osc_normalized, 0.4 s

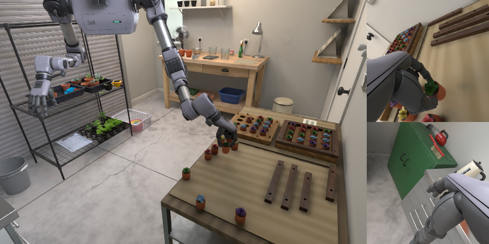R 259 -291 214, 0 0 -100, 100 0 0, 96, tips 15 -12 123, 26 105 124, 5 106 125, -16 106 122, -40 102 103. L 450 540 87, 0 0 -100, 0 -100 0, 16, tips 14 -24 124, 22 -66 125, 5 -44 68, -11 -40 61, -27 -38 55. Base. Camera 1235 317 622, -88 4 -46, 5 100 -2

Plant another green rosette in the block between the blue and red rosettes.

[0.000, 0.000, 0.000, 0.000, 0.000, 0.000, -1.00, 0.000, 0.000, 0.000, 0.000, 0.000, 0.000, 0.000, 0.000, 0.000, 0.000, 0.000, 0.000, 0.000, 0.000, 0.000, -0.377, 0.264, 0.168, 0.011, -0.001, 0.101, 0.97, 0.000, -0.001, 0.000, 0.000, 0.002, 0.000, 0.000, 0.000, -0.025, 0.000, -0.008, -0.017, -0.001, -0.007, -0.015, 0.000, 0.000, 0.000]
